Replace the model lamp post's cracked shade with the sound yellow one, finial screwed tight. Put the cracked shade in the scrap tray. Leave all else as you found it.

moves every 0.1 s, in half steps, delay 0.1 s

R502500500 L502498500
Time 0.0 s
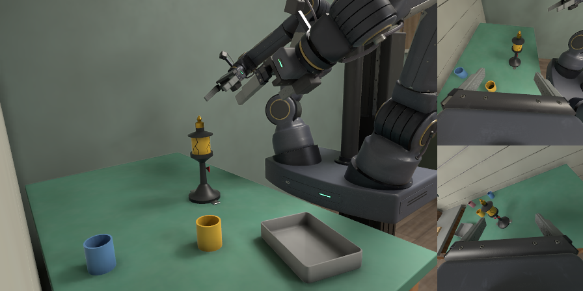C513 R495520532441546433441532574110e581456526 L520514406448554566580503561110e615458406

B498497499
B492489497
B484477494
B476467491
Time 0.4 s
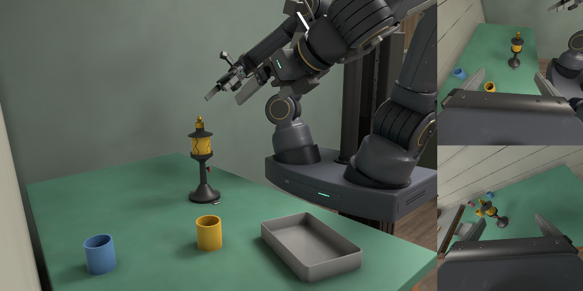C513 R495520535441546434441532575110e581456528 L520514409448553567580502560110e615458408

B470458489
B465452487
B464450487
L500500500 B463451487
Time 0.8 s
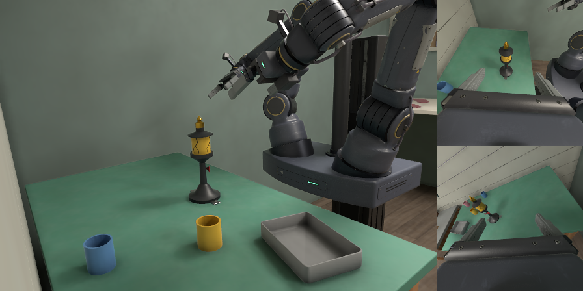C513 R497520562439546436444532577110e583456549 L518513436451554569582502557110e612458429

B466454487
B469457488
B475465491
B482475493
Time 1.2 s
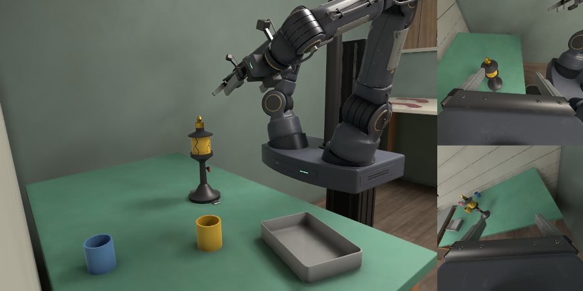C513 R501520591436546438447532578110e586456575 L516513464453554570584503554110e610458453

B490486496
hold
R499498496
hold
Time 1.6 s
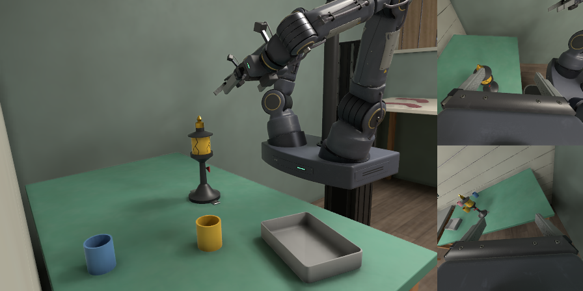C513 R502520597436546439448532579110e587456584 L516513470454554571584503553110e610458462

hold
hold
hold
hold
L491502502493502496460
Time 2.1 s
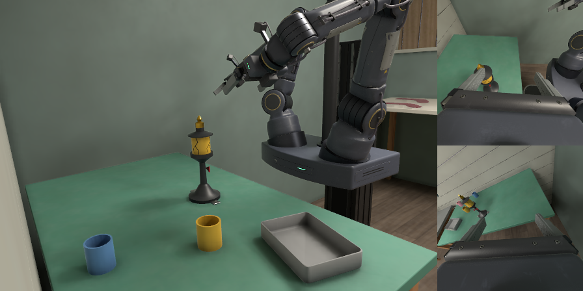C513 R502520597436546439448532579110e587456584 L516514470454554571585502553110e610458461

L481506502483504492460
L468510503476508490460
L462514503470510487500
L458514502467510484460
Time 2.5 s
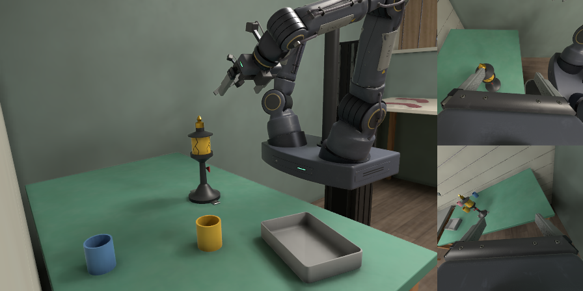C513 R502520597436546439448532579110e587456584 L512515470459563566586504550104e606459461

L458514502467510484460
L459512500466510486500
L461512501466510486500
L461512501466508486500
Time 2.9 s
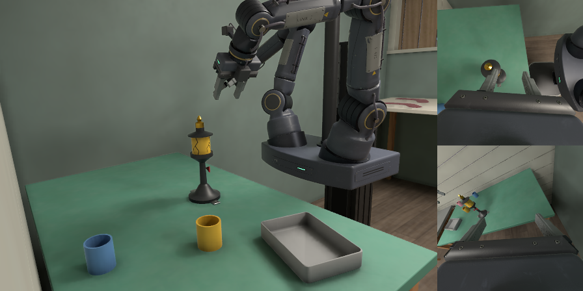C513 R502520597436546439448532579110e587456584 L503518471472581551591505542050e594460462

L459512500467510484500
L459512500467510484500
L461512499466510486500
L463518499466510486500
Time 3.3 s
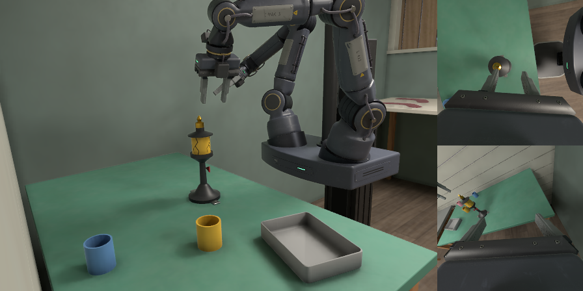C513 R501520597436546439448532579110e587456584 L494521470486594530594503534050e579463467

L466526498468510486500
L469544499470512489500
L480556497475512492500
L490552498483510494500
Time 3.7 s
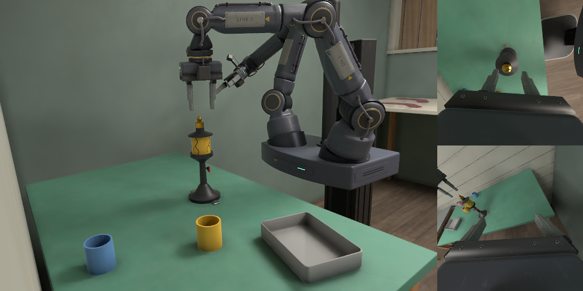C513 R501520597436546439448532579110e587456584 L486527470497600508597501526050e565469474

L499534498492506498500
L502516500
hold
hold
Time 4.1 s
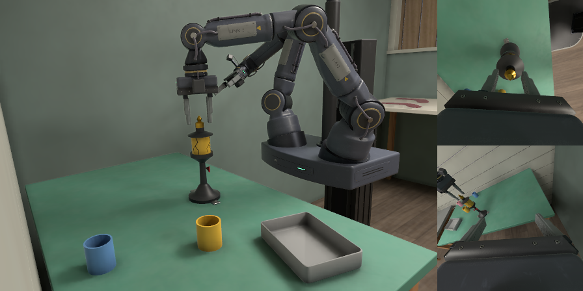C513 R501520597436546439448532579110e587456584 L484535470500600500598500521050e562470476

hold
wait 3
L504498499
hold
hold
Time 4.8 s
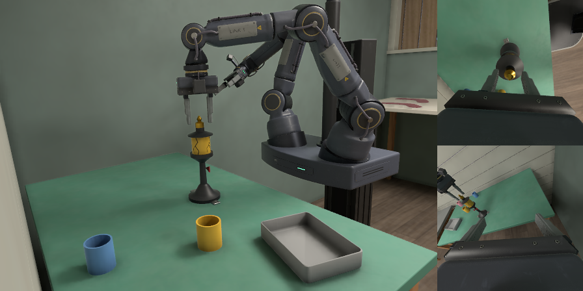C513 R501520597436546439448532579110e587456584 L484535470500600500598500521050e562470476

hold
L502498500500524500488
L502500500500550500500
L502500500500576500500
L504500501500594500500
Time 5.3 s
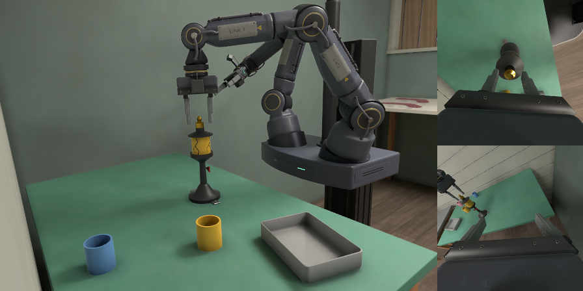C513 R501520597436546439448532579110e587456584 L484535470500600500600500503050e562471475

L502500500500606500500
L502500499500608500500
L502500499500610500500
L504500501500608500500
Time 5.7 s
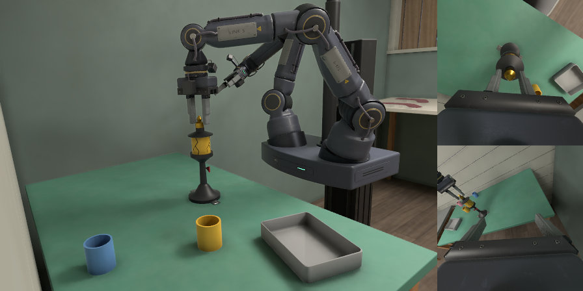C513 R501520597436546439448532579110e587456584 L484536470500600500576500435038e562472471

L504500501500608500500
L502500500500608500500
L502500500500606500500
L502500500500608500500
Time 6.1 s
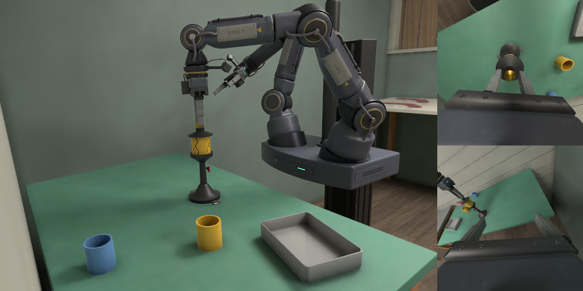C513 R501520597436546439448532579110e587456584 L484536470500600500506500400038e562473467

L502500500500608500500
L502500499500606500500
L502498499500608500500
L502498500500606500500
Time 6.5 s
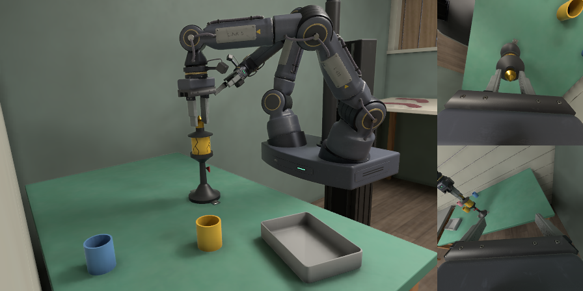C513 R501520597436546439448532579110e587456584 L484536470501600500432500426038e562475464

L502500500500606500500e499514477
L502500500500608500500
L502500500502608500500
L502500500502608500500
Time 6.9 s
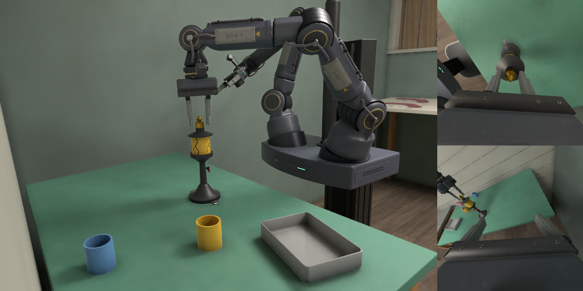C513 R501520597436546439448532579110e587455584 L484537470501600500400501496038e562478459

L502500499500608502500
L502500500500608502500
L502500500500608500500
L502502500500604500500
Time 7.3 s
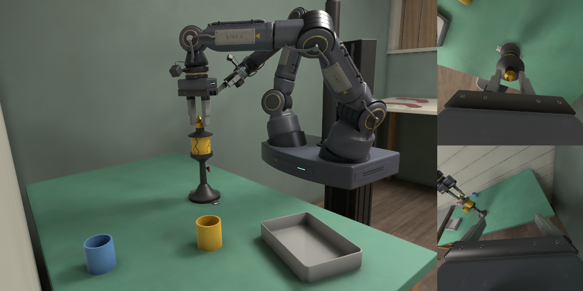C513 R501520597436546439448532579110e587455584 L484537470500600500428500569038e561480456

L502500500500584500500
L504500501500558500500
L502498500500530500500
hold
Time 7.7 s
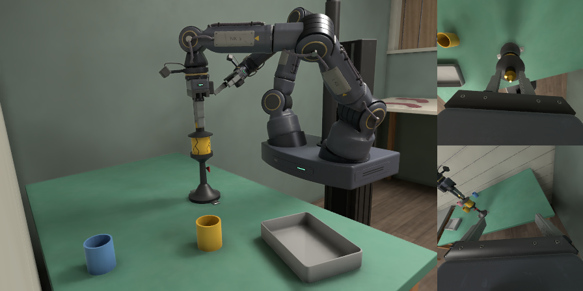C513 R501520597436546439448532579110e587455584 L484537470500600500481500598038e561483454

hold
L502500500500500500462
hold
hold
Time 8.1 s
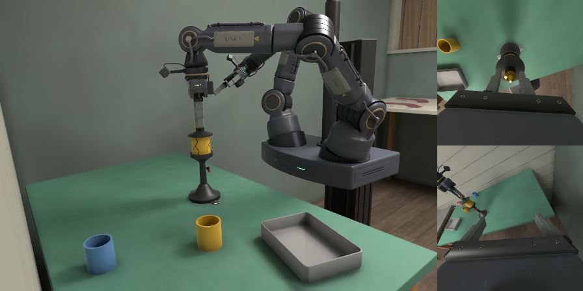C513 R501520597436546439448532579110e587455584 L484537470500600500486500599038e561483454

hold
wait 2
L502498499500498500500
L502498499500492500500
L502498499500482500500
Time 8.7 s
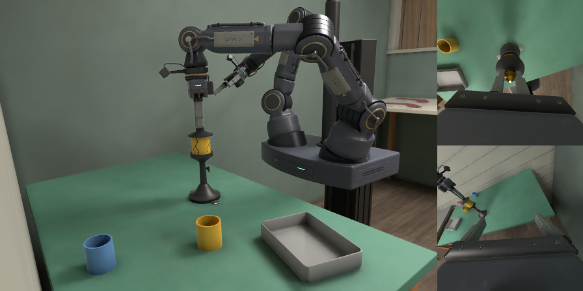C513 R501520597436546439448532579110e587455584 L484537470500600500486500599023e561483454

L502498499500464500500
L502498499500444500500
L502498499500420500500e502494507
L502498499500400500500
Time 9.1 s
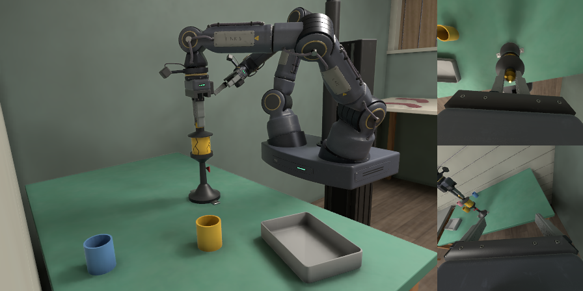C513 R501520597436546439448532579110e587455584 L484537470500600500463500593023e561482455

L502498499498392500500
L502498499498392500500
L502498499500392500500
L502498499498390500500
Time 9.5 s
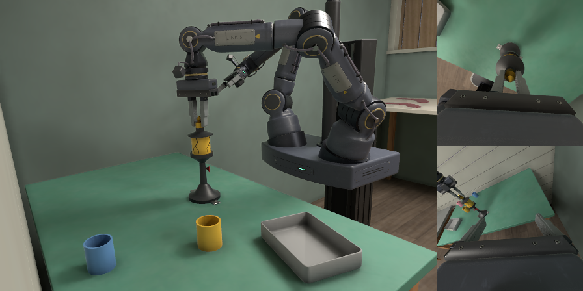C513 R501520597436546439448532579110e587456584 L484537470500600500409500542023e561480457

L502498499498390500500
L502498499500390500500
L502498499500394500500
L502498499498392500500e499494514
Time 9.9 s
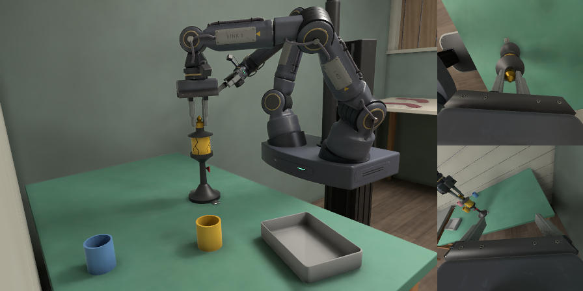C513 R501520597436546439448532579110e587456584 L484537470500600500407500464023e562477461

L502496499500390500500
L502496499500392500500
L502496499500390498500
L502496500500392500500
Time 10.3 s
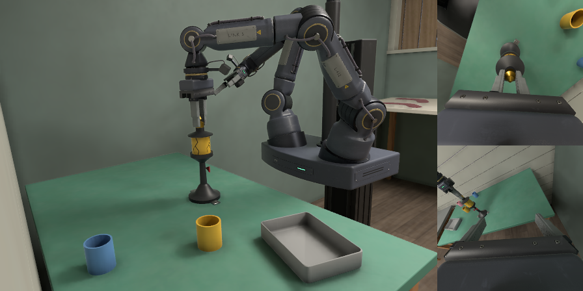C513 R501520597436546439448532579110e587456584 L484537470500600500461500408023e562475464

L502496500500394500500
L502496499500392500500
L502496499500392500500
L502496499500392500500
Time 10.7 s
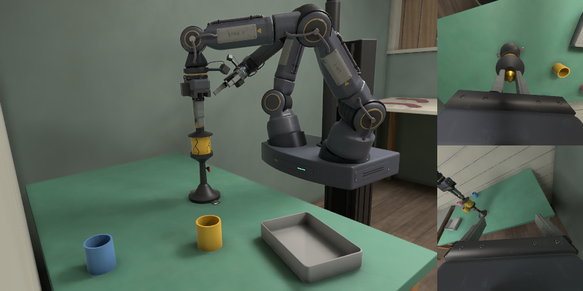C513 R501520597436546439448532579110e587456584 L484537470500600500539500408023e562473469

L502496499500394500500
L502496499500394500500
L502496499500394500500
L502496499500390500500
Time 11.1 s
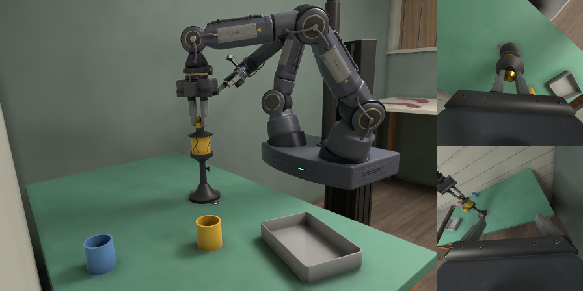C513 R501520597436546439448532579110e587456584 L484537470500600500593500463023e562471473

L502496499500390500500
L502496499500394500500
L502496499500392500500
L502496499500392500500
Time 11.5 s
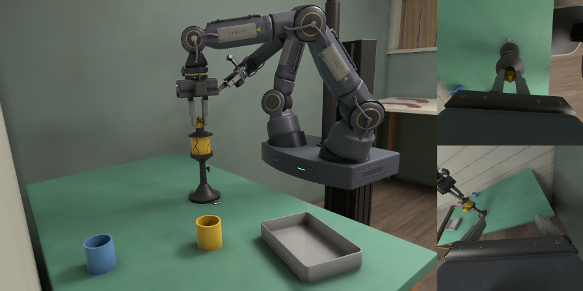C513 R501520597436546439448532579110e587456584 L484537470500600500591500542023e562470478

L502496499500392500500e498496516
L502496499500398500500
L502496499500424500500
L502496499500458500500
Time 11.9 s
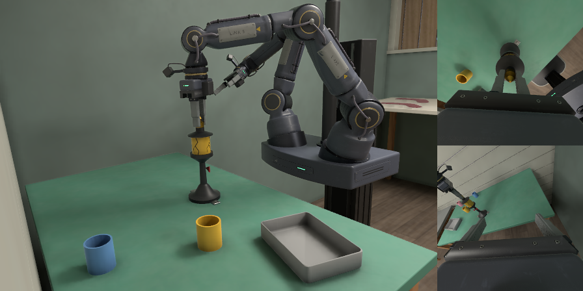C513 R501520597436546439448532579110e587455584 L484537470500600500535500594023e561470482

L502496499500484500500
hold
hold
L502496499500512502511
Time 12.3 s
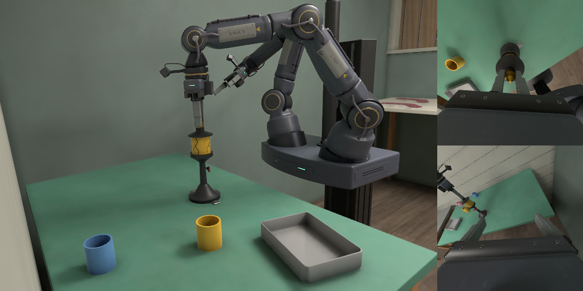C513 R501520597436546439448532579110e587455584 L484537470500600500516500599023e561470483

L502496499500526502500
L502496499500560500500
L504498501500592500500
L504500501500610500500
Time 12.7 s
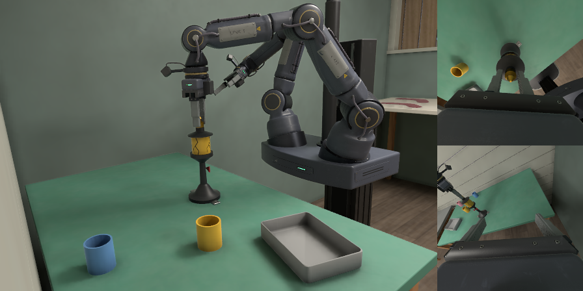C513 R501520597436546439448532579110e587455584 L484537469500600500537500593034e561470482

L504498501500612500500
L502498500500612500500
L502498500500612500500
L502498500500612500500
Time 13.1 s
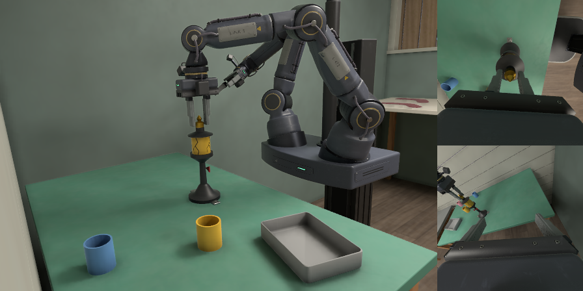C513 R501520597436546439448532579110e587455584 L484537470500600500593500537034e562470477

L502498500500610500500
L502500500500610500500
L504500501500610500500
L504498501500612500500
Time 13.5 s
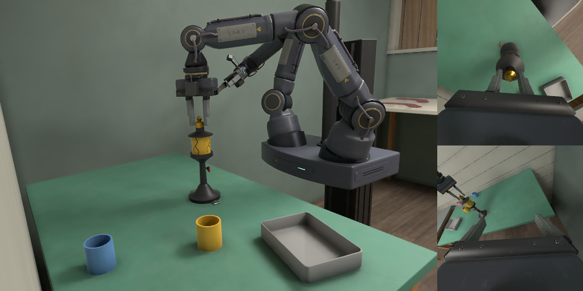C513 R501520597436546439448532579110e587455584 L484537470500600500590500457034e562471473

L502498500500610500500
L502498499500610500500
L502500500500610500500e500514473
L504498501500612500500
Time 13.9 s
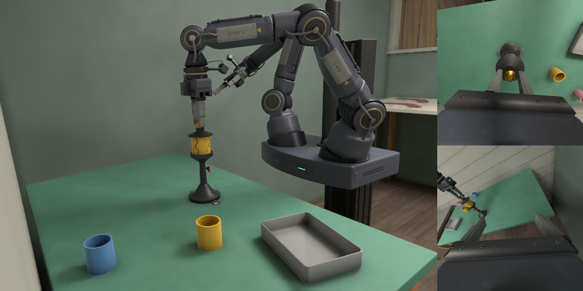C513 R501520597436546439448532579110e587455584 L484537470500600500530500405034e562473469

L502498499500610500500
L502498500500612500500
L502500500500610500500
L502498499500610500500
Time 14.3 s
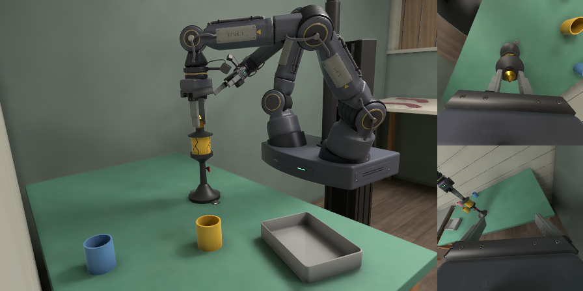C513 R501520597436546439448532579110e587456584 L484537470500600500450500413034e562475464

L502498500500608500500
L502498500500608500500
L504498501500610500500
L504498501500608500500
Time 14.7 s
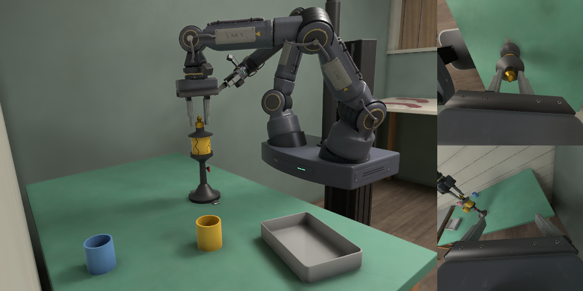C513 R501520597436546439448532579110e587456584 L484537470500600500403500478034e562478460

L502498500500612500500
L502500500500610500500
L502500500500610500500
L502498500500612500500
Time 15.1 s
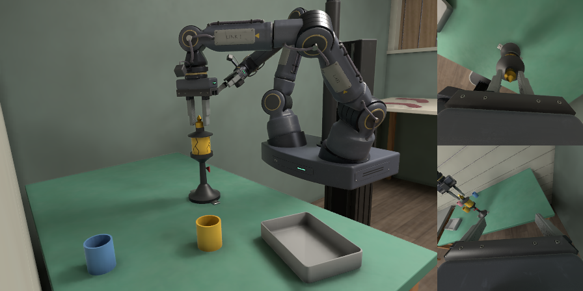C513 R501520597436546439448532579110e587456584 L484537470501600500417501555034e561480457

L502498500502604500485e496516481
L502498500501576502500
L502500499500540502500
L502498500500506500500
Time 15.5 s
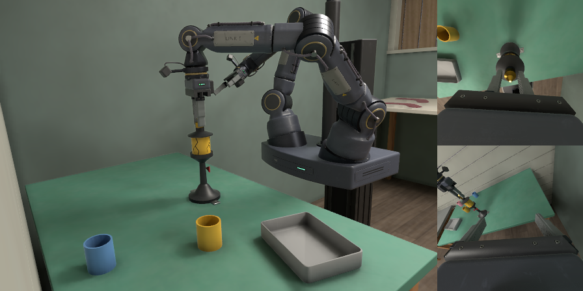C513 R501520597436546439448532579110e587455584 L484537470500600500474500597029e561483454

L502498499500480500500
L502498499498442500500
L502498499500406500500
L502498499500390500500
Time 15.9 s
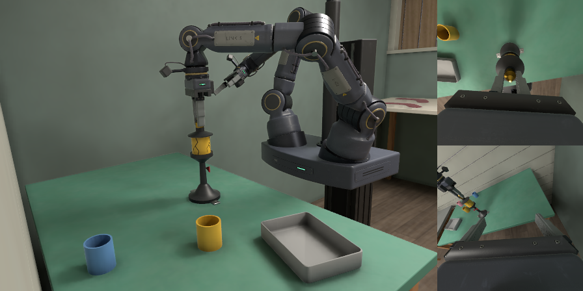C513 R501520597436546439448532579110e587455584 L484537470500600500460500592024e561482454

L502498499500388500500
L502498499500390500500
L502498499500390500500
L502498500500390500500
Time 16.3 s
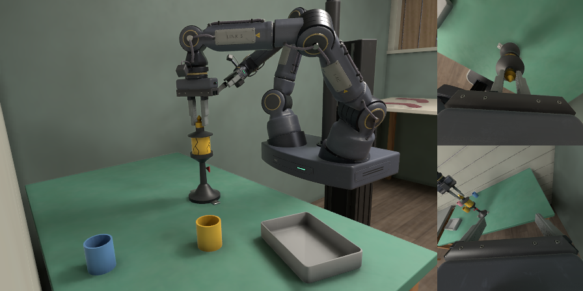C513 R501520597436546439448532579110e587455584 L484537470500600500406500533024e562479458

L502498500500388500500e499494512
L502498500500390500500
L502498499500390500500
L502498499500388500500
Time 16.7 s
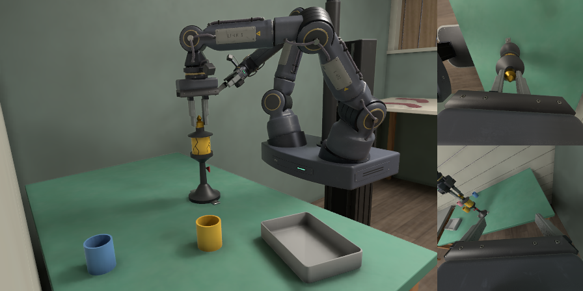C513 R501520597436546439448532579110e587456584 L484537470500600500412500453024e562477461

L502498499500388500500
L502498499500390500500
L502498500500388500500
L502498500500390500500
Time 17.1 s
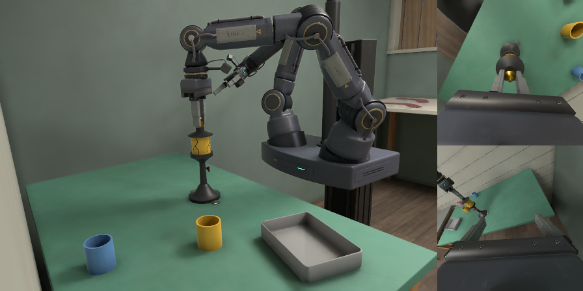C513 R501520597436546439448532579110e587456584 L484537470500600500475500403024e562474465

L502498500500386500500
L502498499500386500500
L502498499500390500500
L502498499500388500500
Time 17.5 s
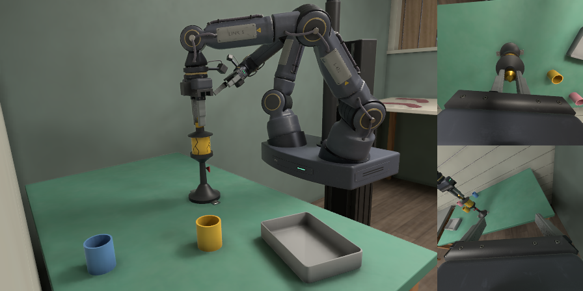C513 R501520597436546439448532579110e587456584 L484537470500600500554500416024e562473470

L502498499500388500500
L502498499500390500500
L502498499500390500500
L502498499500386500500
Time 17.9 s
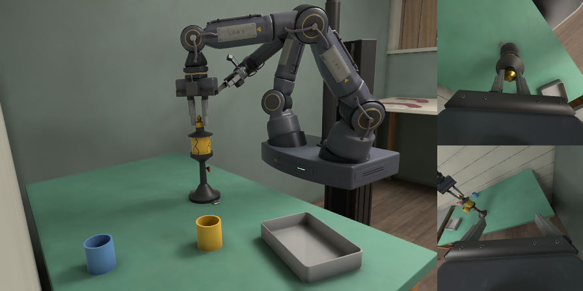C513 R501520598436546439448532579110e587456584 L484537470500600500598500482024e562471474

L502498499500388500500
L502498499500390500500e500496516
L502498499500390500500
L502498499500388500500
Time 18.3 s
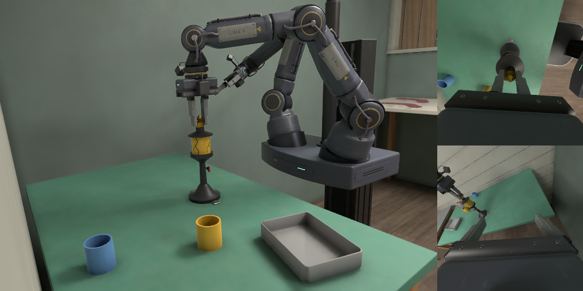C513 R501520598436546439448532579110e587456584 L484537470500600500579500561024e562470479

L502498499498394500500
L502498499498422500500
L502496499500458500500
L502498499500484500500
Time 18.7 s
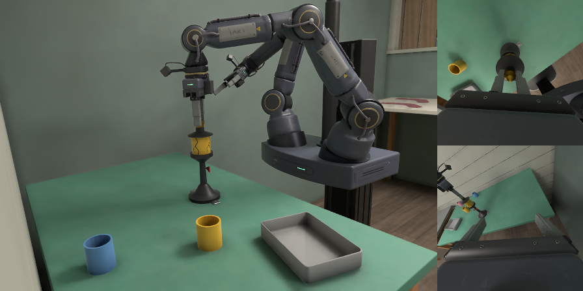C513 R501520598436546439448532579110e587455584 L484537470500600500519500598024e561470483

hold
hold
L502498499500510500510
L502498499500526500500
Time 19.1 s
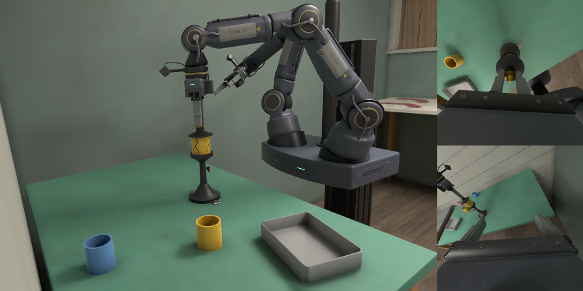C513 R501520598436546439448532579110e587455584 L484537470500600500512500599024e561470484

L502498499500560500500
L504498501500594500500
L504498501500612500500
L502498500500610500500
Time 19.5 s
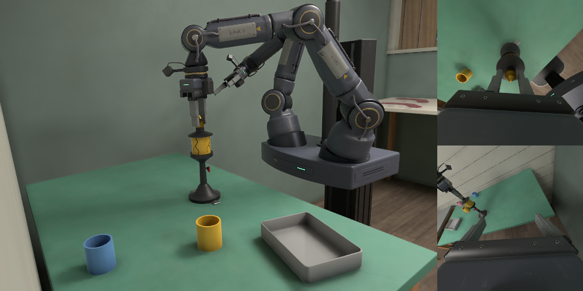C513 R501520597436546439448532579110e587455584 L484537470500600500551500586034e561470481

L502498500500610500500
L502498500500612500500
L504498501500610500500
L502500500500610500500
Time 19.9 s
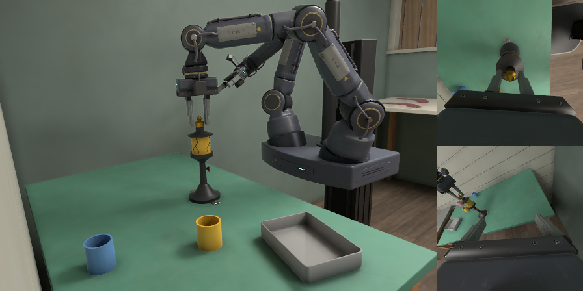C513 R501520597436546439448532579110e587455584 L484536470500600500598500520034e562471476

L502500500502612500500
L502500499502612500500
L502498500500610500500
L504498501500612500500e502510474
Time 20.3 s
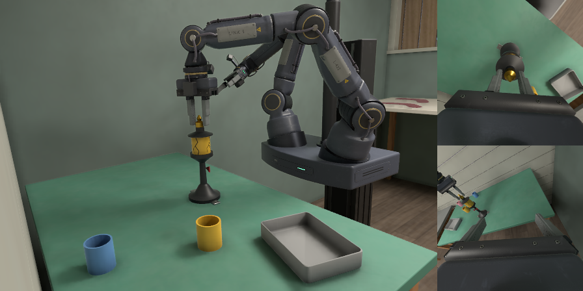C513 R501520597436546439448532579110e587455584 L484537469500600500581500442034e562472472

L504498501500608500500
L502498499500608500500
L502500500500610500500
L502500500500614500500
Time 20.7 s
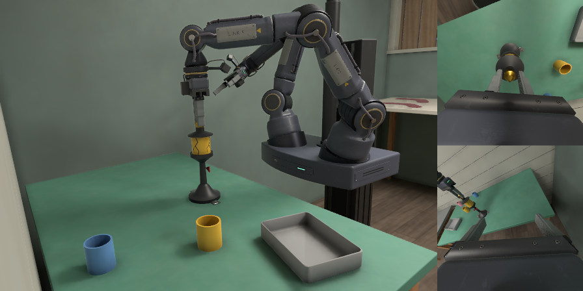C513 R501520597436546439448532579110e587456584 L484536470501600500513500401034e562474467

L502498500500610500500
L502498500500610500500
L504498501502612500500
L504500501502612500500
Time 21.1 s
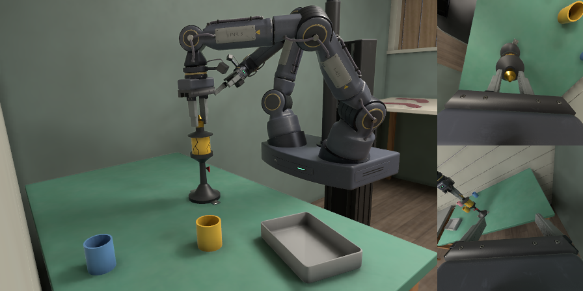C513 R501520597436546439448532579110e587456584 L484537470501600500436500423034e562476463

L502500499500612502500
L502498500500614502500
L502498500500612500500
L502500500500610500500
